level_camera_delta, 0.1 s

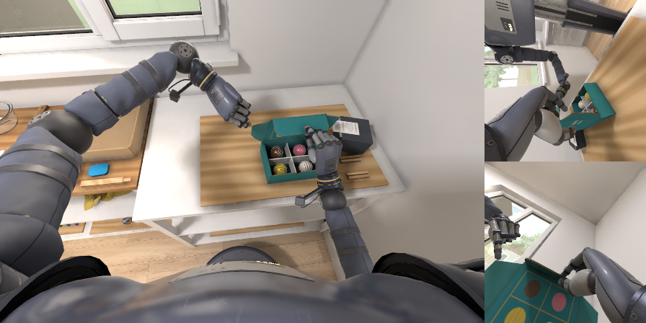R 193 435 367, -32 -1 95, 0 -100 -1, 0, tips 15 43 124, 17 56 126, 6 45 63, -10 42 56, -22 42 51. L 7 421 406, 66 72 23, -32 -1 95, 20, tips 15 -22 125, 15 -71 126, 6 -43 74, -10 -40 66, -22 -39 60. Base. Camera 638, 0 86 51, 100 0 0

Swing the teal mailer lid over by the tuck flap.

R500500500t502519492i503479490m500500500r500500500l501499501 L500500501500500500501t500500500i500500500m500500499r500500500l501500499 B500500500
